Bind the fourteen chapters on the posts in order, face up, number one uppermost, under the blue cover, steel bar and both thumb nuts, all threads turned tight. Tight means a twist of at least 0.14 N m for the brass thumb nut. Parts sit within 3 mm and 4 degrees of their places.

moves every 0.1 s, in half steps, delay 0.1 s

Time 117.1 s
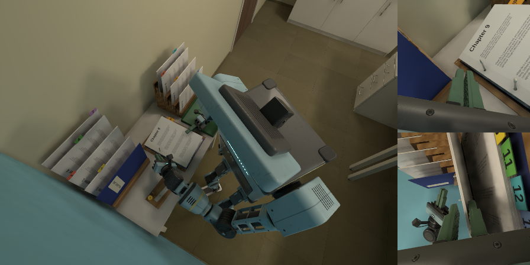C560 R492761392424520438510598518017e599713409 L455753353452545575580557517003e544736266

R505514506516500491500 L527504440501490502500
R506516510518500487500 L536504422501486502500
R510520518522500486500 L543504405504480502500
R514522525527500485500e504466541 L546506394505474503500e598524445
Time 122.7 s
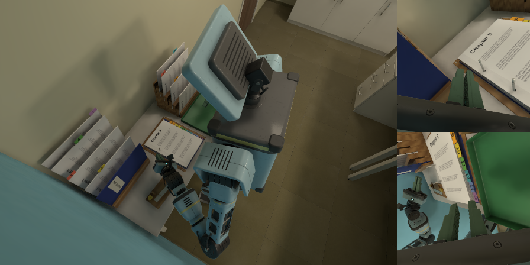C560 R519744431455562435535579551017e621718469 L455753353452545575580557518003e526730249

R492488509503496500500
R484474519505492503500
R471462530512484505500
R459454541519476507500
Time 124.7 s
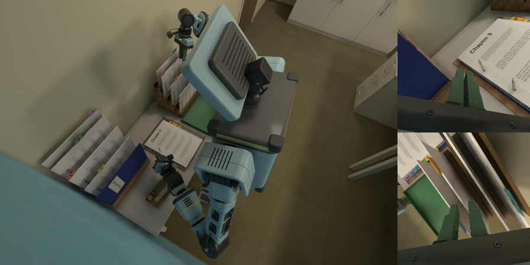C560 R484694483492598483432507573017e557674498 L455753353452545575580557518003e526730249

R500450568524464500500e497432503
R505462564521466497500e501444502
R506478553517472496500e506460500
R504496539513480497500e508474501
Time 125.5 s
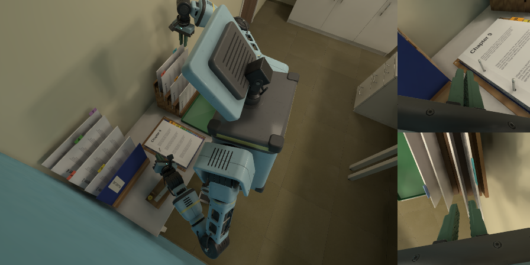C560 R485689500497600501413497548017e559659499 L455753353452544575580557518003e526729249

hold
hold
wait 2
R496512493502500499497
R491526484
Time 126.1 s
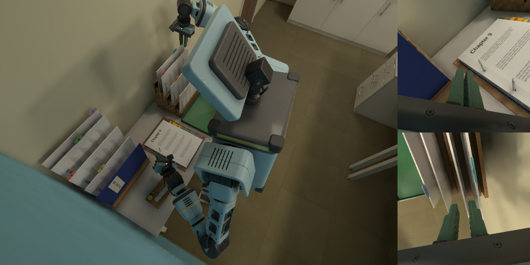C560 R485689500497600501413497548017e559660499 L455753353452545575580557518003e526729249

R486538478
R485546476
R489546478499500498500
R492542481
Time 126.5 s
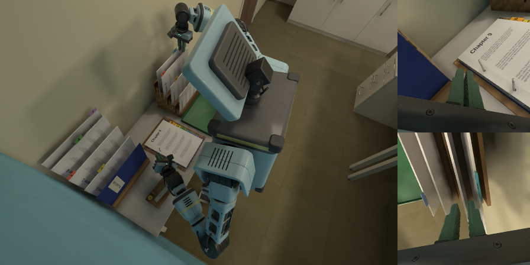C560 R482698495498600502412497548014e557663499 L455753353452545575580557518003e526730249

R493542482
R493542485
R494538487499500498500
R497530490
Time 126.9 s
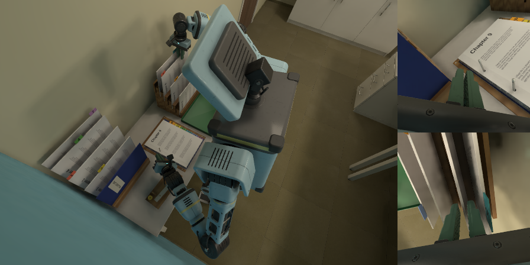C560 R480707492499600501412498548014e556667498 L455753353452545575580557518003e526730249

R498516494
R499504498
R500500500
R501500502500500500486
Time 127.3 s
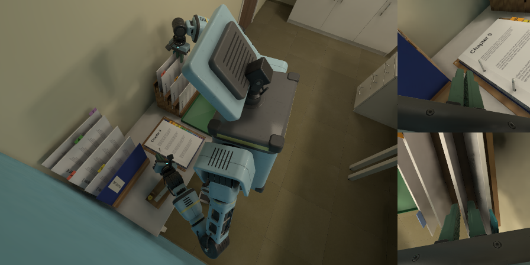C560 R480710490499600501412499548014e556668498 L455753353452545575580557518003e526730249

hold
hold
hold
hold
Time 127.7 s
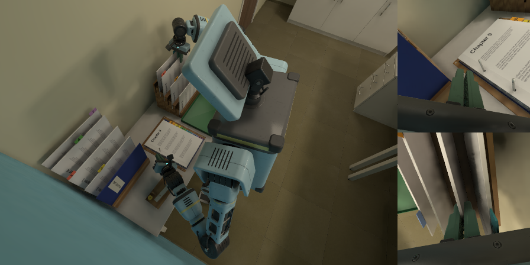C560 R480710491499600501412499548004e556668498 L455753353452545575580557518003e526730249

hold
R500484500
R500470500
R500458497e497478500
R500454497
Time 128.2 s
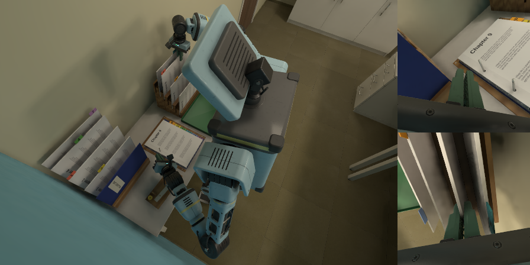C560 R480705491499600501412499548004e555665498 L455753353452545575580557518003e526730249

R502442499
R502432499498500501500
R499430490497502505500
R500432479497504508500e504466499
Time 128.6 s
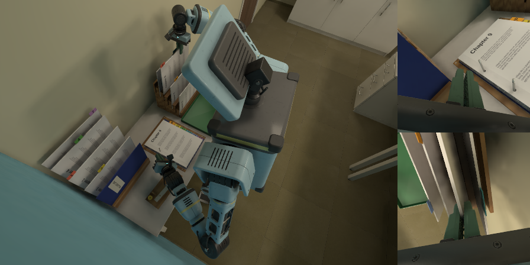C560 R480691490498600500413498549004e554660498 L455753353452545575580557518003e526730249

R499428456493510516500e513458500
R498420433488516523500e517466501
R499416419485518526500e510474499
R498418412483522523500e503478497
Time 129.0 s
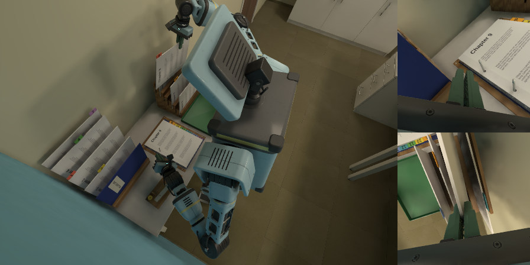C560 R480675476482598494420489558004e557653498 L455753353452545575580557518003e526730249

R497414408480524520500e493470492
R496424406480526514500e482470489
R494442407478526508500e475476487
R493464409476526502500e475482487
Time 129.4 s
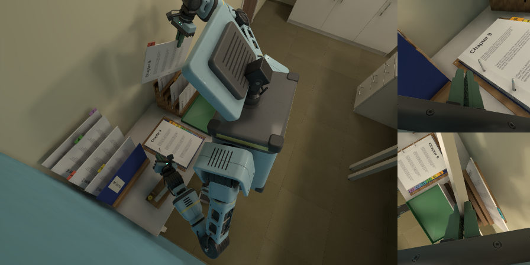C560 R479658456469594485434490575004e554647495 L455753353452545575580557518003e526730249

R488494410470524496500e474494488
R486518407465524493500e472512492
R486542407461524491500e470534496
R484560408460524490500
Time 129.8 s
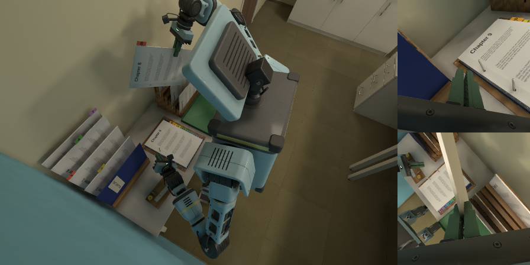C560 R476661436469589468449513585004e547649494 L455753353452545575580557518003e526730249

R485570415460522490500
R488578418458520488500
R490584424456518488500
R493588430457516490500
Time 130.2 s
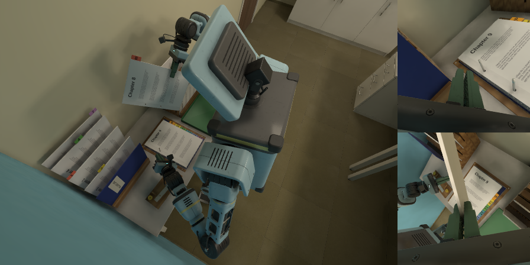C560 R473678417469578446465544583004e544662494 L455753353452545575580557518003e526730249

R496588437458516488500e508570503
R500588442457516487500e514570501
R504588446456514488500e521578500
R508590451457514490500e526582496
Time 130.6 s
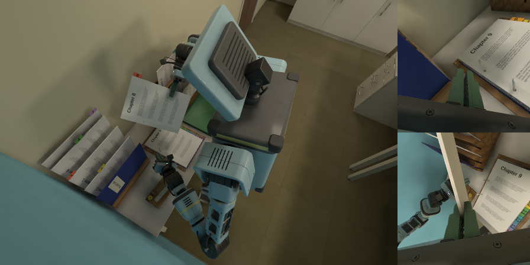C560 R473697404468560427480571567004e547678494 L455753353452545575580557518003e526730249

R513594457457516490500e533584495
R520594462457516490500
R531600468458516488500
R538598473460516490500
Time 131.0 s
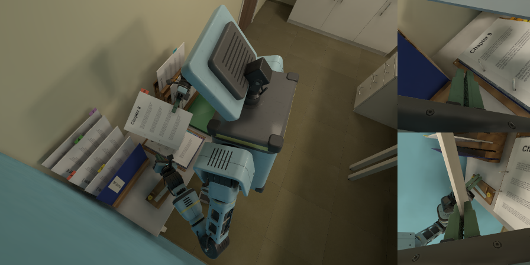C560 R477717395463537415493590542004e555697492 L455753353452545575580557518003e526730249

R542594485464514492500
R544586493469512492500
R546588498472510492500
R548592501475510495500
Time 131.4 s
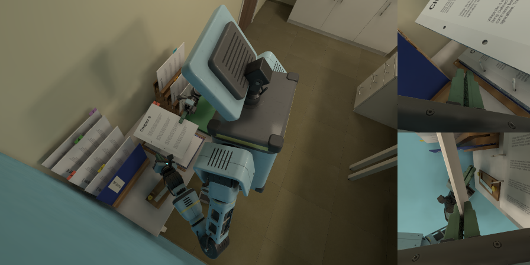C560 R486737393456518412503598519004e573716485 L455753353452545575580557518003e526730249

R541586502482508497500
R528572502487506498500
R511554501
R504540499e506514482
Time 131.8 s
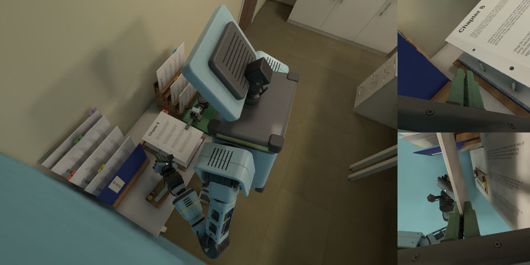C560 R493754393452510413505599509004e585727474 L455753353452545575580557518003e526730249

R502524499
hold
hold
R500498500
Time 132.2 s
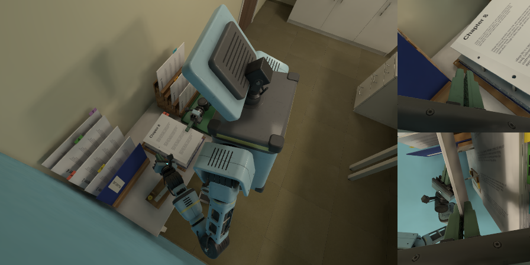C560 R493757393452511413506599509004e585728473 L455753353452545575580557518003e526730249

hold
R500502500498500501500
R499504498
R499506498
R500508500
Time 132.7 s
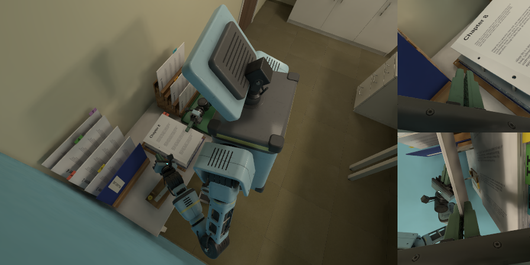C560 R493758393452510413505599509004e585729473 L455753353452545575580557518003e526730249

R500512500
R499512498
R499506498
R500502500
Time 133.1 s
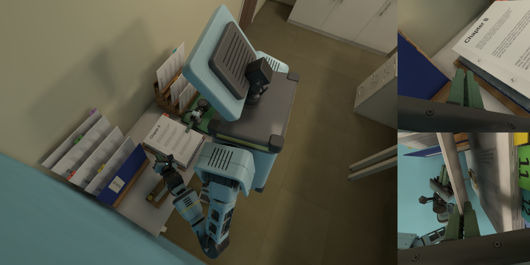C560 R493760393452510413505599509004e585730471 L455753353452545575580557518003e526730249

R500500500
hold
hold
R499502498503500500500
R499510496510500497500
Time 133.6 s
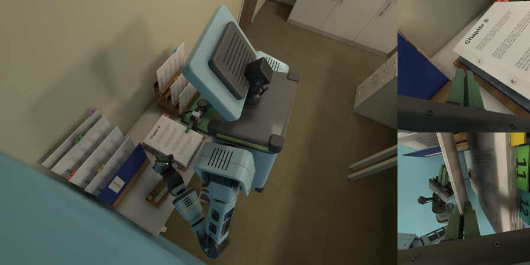C560 R493761393452511413506599509004e585730472 L455753353452545575580557518003e526730249

R499512496513500494500
R499510496510500494513
R499506498507500496500
R500504500
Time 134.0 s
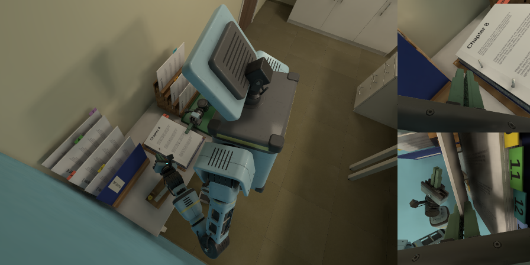C560 R492763392453520414510598517016e582727475 L455753353452545575580557518003e526730249

hold
hold
hold
R501504502505496496500
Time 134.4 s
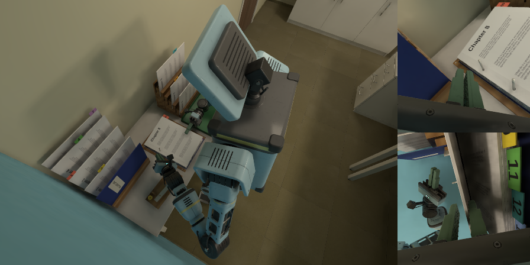C560 R492763392453521414510598518017e582727475 L455753353452545575580557518003e526730249

R504510505510492494500
R506512510515492493500
R512516514518490493500
R517518523521488490500
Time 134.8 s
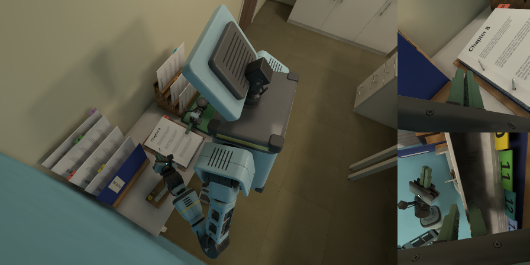C560 R494766394460532414514595529017e577722480 L455753353452545575580557518003e526730249

R519520531523488490500
R519514534518490493500e486462530
R517502533512494495500e500468524
R519482534e517470523
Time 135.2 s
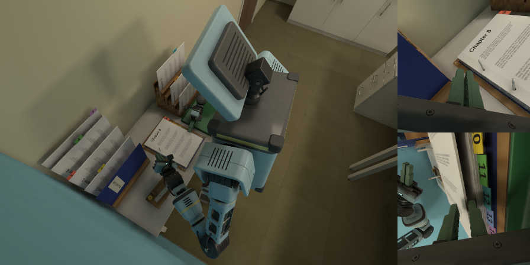C560 R498769401468545417517589542017e575714486 L455753353452545575580557518003e526730249

R520466533498500501500
R518464521491504505500
R518470508485508507500
R526472499478514514500
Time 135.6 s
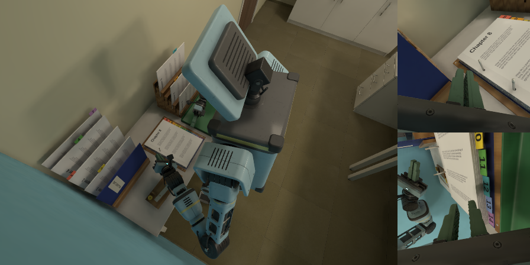C560 R502762406464540416515592537017e583710489 L455753353452545575580557518003e526730249

R537468494473518518500
R551464501475518516500
R560458512478516514500e590484488
R566456522478514511500e589466493
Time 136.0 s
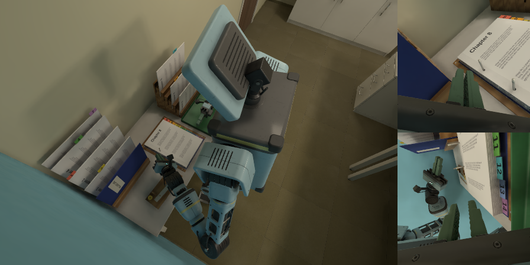C560 R513754406450519416508598518017e602710486 L455753353452545575580557518003e526730249

R571454531479512510500
R568454534482510510500
R559462529485508507500e562456492
R549466526487506506500e559468483
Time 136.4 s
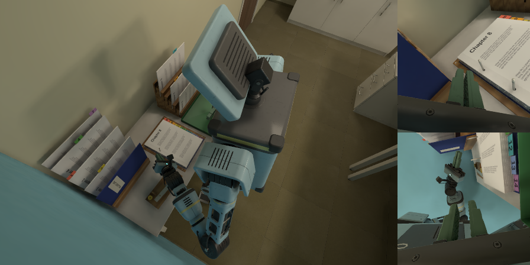C560 R527744413442505418502600505017e618699484 L455753353452545575580557518003e526729249

R543468526490504506500e559474476
R535470520493502504500e547478478
R526472515494502502500e535480483
R514484507e519488492
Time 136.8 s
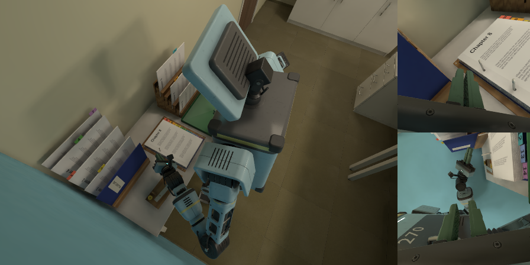C560 R535738417440499420499600499017e628694480 L455753353452545575580557518003e526730249

Re509498495
R500500500
hold
B500500501
B500501506
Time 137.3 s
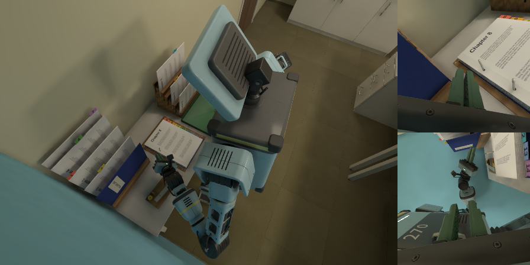C560 R536737417440498420499600499017e629693479 L455753353452545575580557518003e526730249

B499503515
B498506525
B497508536
B497510546
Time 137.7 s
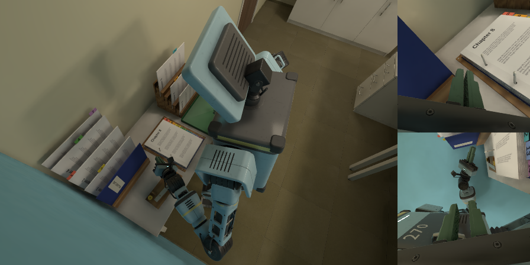C560 R532737414445498417499600498017e620694482 L456753345448545572579557522003e534730244

B496511554
B496512561
R500500500 B495514567
B495515572
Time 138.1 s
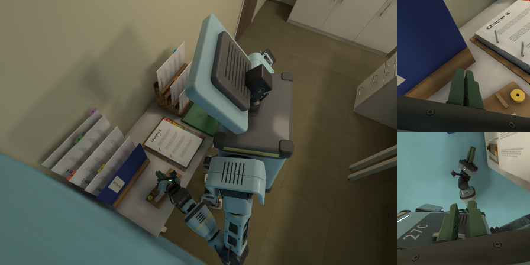C560 R523737403460498408499600498017e596694485 L459753322436545562574557536003e555730236

B494516576
B494516577
B494516578
B494515577
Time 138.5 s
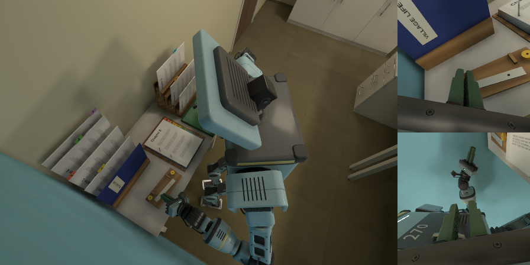C560 R513737386483498402500600498017e565694483 L470753292423545546564557552003e584730231

B494515574
B495515570
B495513565
B496512558
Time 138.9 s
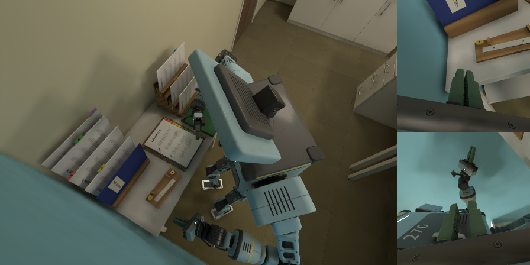C560 R508737368505498400500600498017e538694474 L487753267415545528551557565003e611730232

B497510550
B497508541
B498507531
B499505521
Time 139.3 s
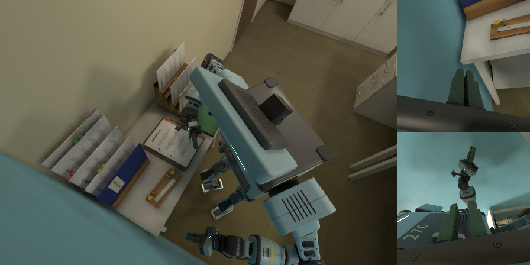C560 R507737356520498402500600498017e523694466 L501753253412545515541557572003e627730236

B499502511
hold
hold
hold
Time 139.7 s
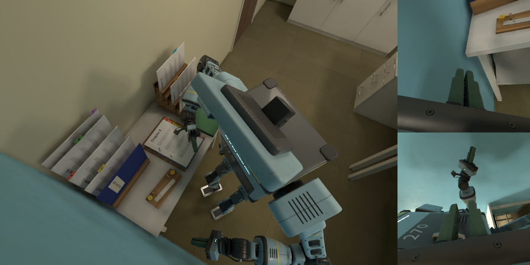C560 R507737354522498403500600498017e521694465 L504753251411545512539557573003e629730237

hold
hold
hold
R497498500 L498500504
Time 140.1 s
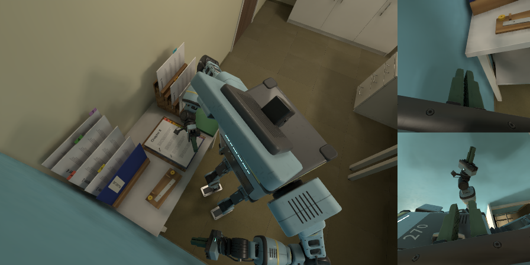C560 R507737354522498403500600498017e521694465 L504753250411545512539557573003e629730237

R489488499503498503500e497496500 L492500515500502500500
R475476498507498508500e495486504 L480500533500504500500
R458466497514496517500e487474506 L467500557501510502500
R441456495519492526500e473466505 L457502582501518502500
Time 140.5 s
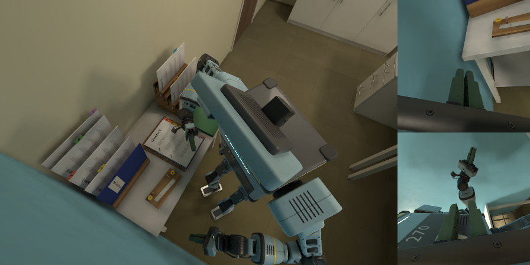C560 R501732353524505403494600504017e519690466 L500753258412544516541557571003e624734240

R428450493525490532500e460460503 L447502598500524503500
R421448494528490536500e452460496 L442504608501530504500
R414446498530490538500e447456493 L440502612503532503500
R406444501528490536500 L442502613501532502500
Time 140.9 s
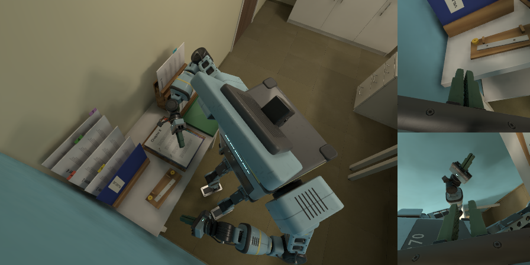C560 R484721352527532409467592522017e509681465 L488754281416542534554557562003e608741242

R397440506527490535500 L443500615501532502500
R397444512529490533500 L444504613500532500500
R395440513527490535500 L444498613500532500500e393508513
R397438515527492532500 L447496614500532500500
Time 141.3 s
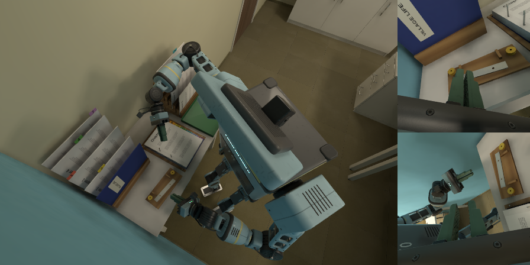C560 R462708355522557421442573537017e495670461 L476754306426541553566558548003e585744246

R398436516527492532500 L449498612499532498500
R397434518527492532500 L450496614499530498500
R395434519527494532500 L450496614497530497500e393478541
R398434519529496531500 L452496610496528498500e395470543
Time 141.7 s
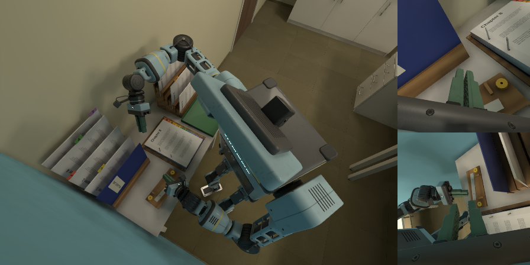C560 R439693359510576436425548546017e484655453 L465754331441542568576558530003e562742254

R398432519529496531500 L454494600496522498500
R397432518529494531500e464436446 L462498588497518497500
R397430518530494532500 L471498564499512498500
R398434519529496531500 L480498541
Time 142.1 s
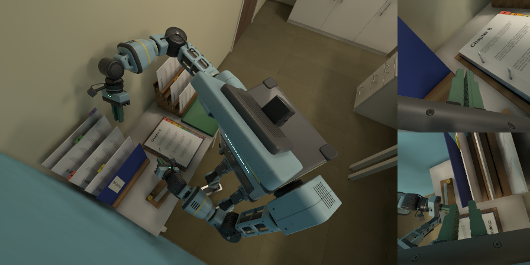C560 R416678363493589455415518550017e476640440 L456753351451545575580557518003e545735265

R402440518528496529500 L490500519
R407450517526496528500 L497500505500500500500
R422472514522498523500
R443496510517498517500
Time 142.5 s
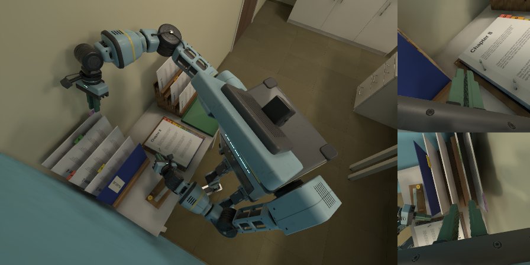C560 R396667367476593472413492549017e471630427 L455753353452545575580557517003e544735268

R464516507509500511500
R480526504505500506500
R493520501
hold
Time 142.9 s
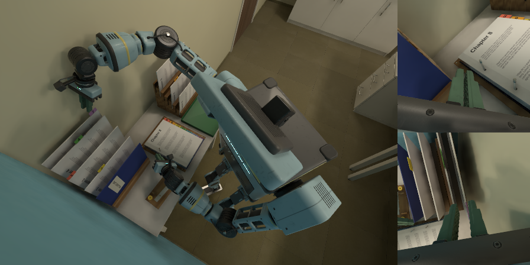C560 R391670368471593477413485548017e469630425 L455753353452545575580557517003e544735268

R500500500
hold
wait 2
R495512491
R487524482
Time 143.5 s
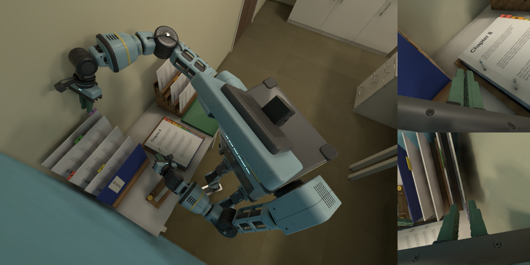C560 R391671367471593477413485548017e469630424 L455753353452545575580557517003e544735268

R481536474
R477542470
R480540470499500498500
R485536473496500495500
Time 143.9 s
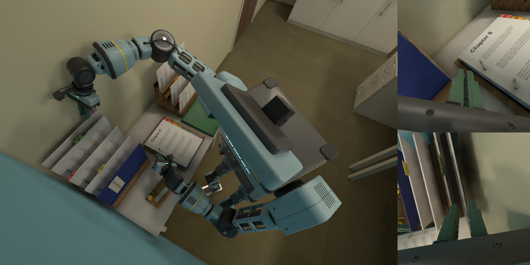C560 R386679362472593477413485548017e464633418 L455753353452545575580557517003e544735268

R490536477495500494500
R492536478495500491500
R493532480495500491500
R494528484496500493500
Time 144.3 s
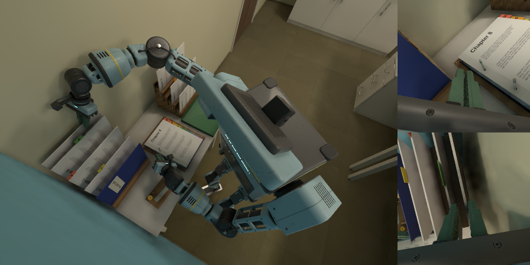C560 R384687356477594474413492548017e461636413 L455753353452545575580557517003e544735268

R497516490497500497500
hold
hold
R501500502500500500483
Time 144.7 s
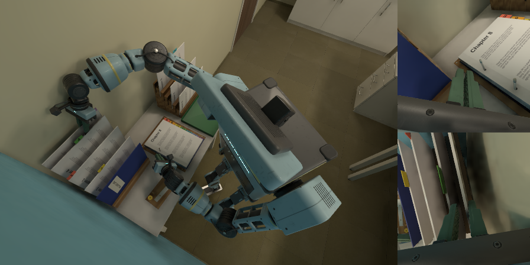C560 R383689354479594472413495548017e460638412 L455753353452545575580557517003e544735268

hold
hold
hold
hold
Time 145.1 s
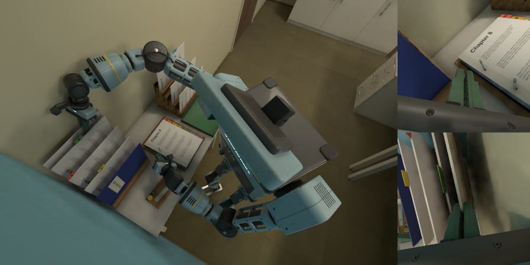C560 R384689355479594472412495548004e460638412 L455753353452545575580557517003e544735268

hold
R500484500
R502468499
R503454497 L500498500
R504450499
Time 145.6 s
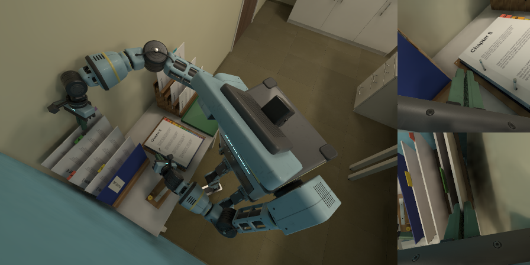C560 R384684354479594472413495548004e461635411 L455753353452545575580557517003e544735268

R503438497
R504430499500500503500
R508432506498500504500
R513434518494500505500
